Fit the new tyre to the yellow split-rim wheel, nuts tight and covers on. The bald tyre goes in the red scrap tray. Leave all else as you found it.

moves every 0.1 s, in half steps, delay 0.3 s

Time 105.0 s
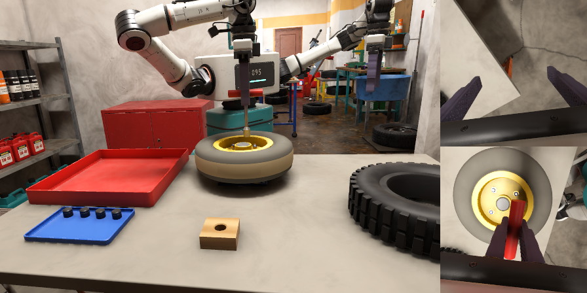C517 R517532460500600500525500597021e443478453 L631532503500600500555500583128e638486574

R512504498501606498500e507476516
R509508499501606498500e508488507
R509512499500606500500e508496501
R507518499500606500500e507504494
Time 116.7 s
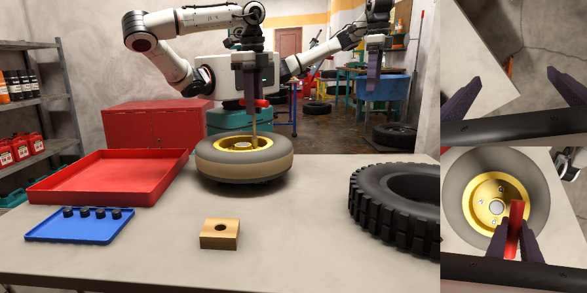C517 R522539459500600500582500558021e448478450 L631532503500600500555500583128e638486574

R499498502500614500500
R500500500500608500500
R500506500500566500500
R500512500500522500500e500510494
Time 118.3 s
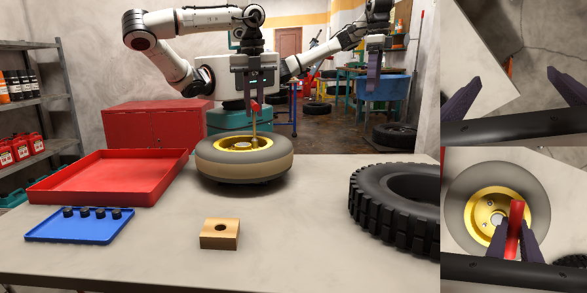C517 R522541459500600500597500524021e448479450 L631532503500600500555500583128e638486574

R500500500500384500500
R500500500500384500500
R500500500500384500500e504516491
R500500500500386500500
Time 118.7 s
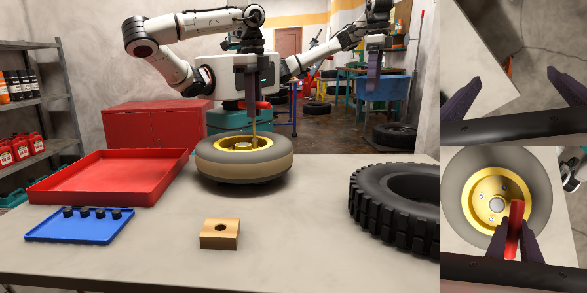C517 R522541459500600500552500585021e448482448 L631532503500600500555500583128e638486574

R500500500500386500500
R500500500500384500500e506518491
R500500500500384500500
R500500500500384500500e505514493
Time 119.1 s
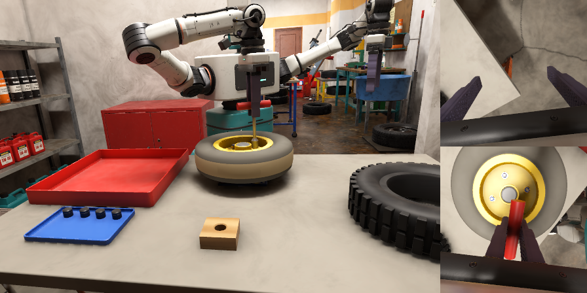C517 R522541459500600500466500594021e450486446 L631532503500600500555500583128e638486574

R500500500500384500500
R500500500500386500500
R500500500500386500500e507514494
R500500500500384500500
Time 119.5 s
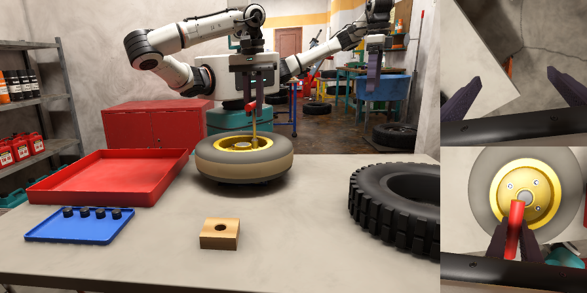C517 R522541459500600500402500522021e451491443 L631532503500600500555500583128e638486574

R500498500500384500500e507514494
R500498500500384500500
R500498500500384500500e507514494
R500498500500394500500
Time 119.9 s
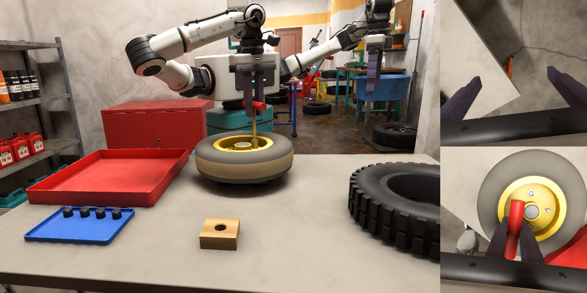C517 R522541459500600500422500438021e452495442 L631532503500600500555500583128e638486574

R500492500500434500500
R500486500500486500500
R500488500500546500500
R501496503498592499500e497480507
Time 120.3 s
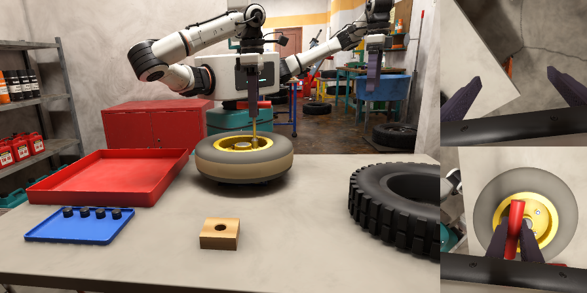C517 R522541459500600500480500402021e454498441 L631532503500600500555500583128e638486574

R502500501500612500500
R500498500500614500500e490478509
R498498499500614500500
R498498499500614500500
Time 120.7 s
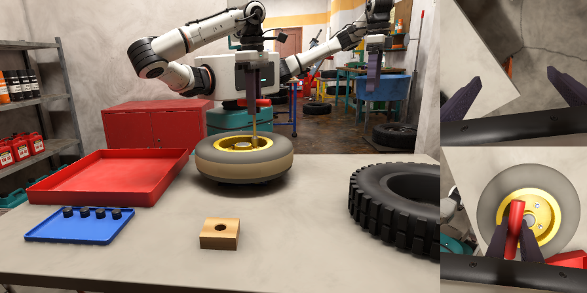C517 R522539459500600500440500420021e453496441 L631532503500600500555500583128e638486574

R500500500500616500500e494482509
R500500500500616500500
R500498500500614500500
R500498500500614500500e494480509
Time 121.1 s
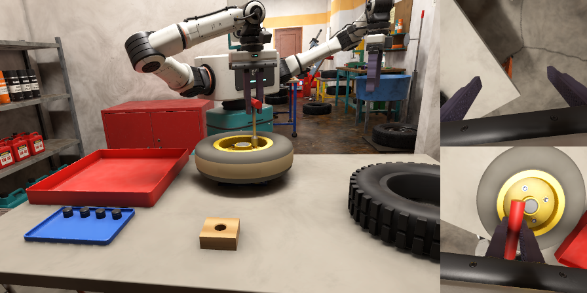C517 R522539459500600500400500507021e451491444 L631532503500600500555500583128e638486574

R500498500500616500500
R499498502500616500500e494480510
R500500500500614500500
R500500500500614500500e495480511
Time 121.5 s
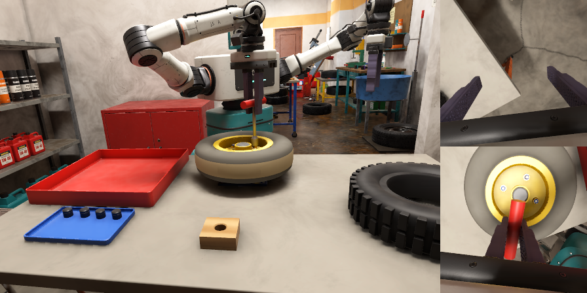C517 R522539459500600500434500575021e450488445 L631532502500600500555500583128e638486574

R500498500502616501500
R500498500500616500500e495480513
R500500500500616500500
R499498502500614500500e492480514
